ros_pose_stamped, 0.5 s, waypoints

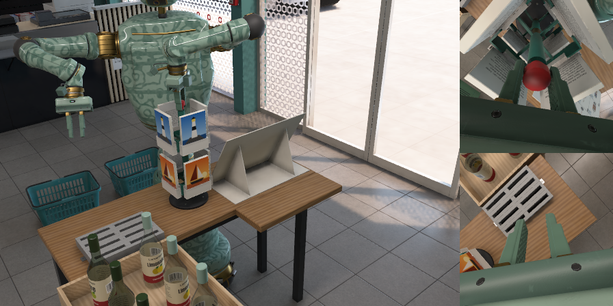R 521 -313 1145, 48 -1 -88, 0 -100 1, 26. L 383 41 1166, 0 2 -100, -91 41 1, 31. Base. Camera 1973 29 1772, -88 10 -46, 13 99 -3
right_pose: {position: {x: 0.5205, y: -0.3134, z: 1.1450}, orientation: {x: 0.969, y: 0.002, z: 0.246, w: 0.004}}
right_gripper: {position: 0.0257}
left_pose: {position: {x: 0.3833, y: 0.0409, z: 1.1662}, orientation: {x: -0.544, y: 0.839, z: 0.008, w: 0.003}}
left_gripper: {position: 0.0309}
base: {forward: 0.0000, left: 0.0000, turn_left: 0.000}

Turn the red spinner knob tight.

right_pose: {position: {x: 0.5200, y: -0.3141, z: 1.1452}, orientation: {x: 0.969, y: 0.002, z: 0.246, w: 0.003}}
left_pose: {position: {x: 0.3819, y: 0.0390, z: 1.1667}, orientation: {x: -0.002, y: 1.000, z: 0.005, w: 0.006}}
left_gripper: {position: 0.0242}
base: {forward: 0.0000, left: 0.0001, turn_left: 0.000}
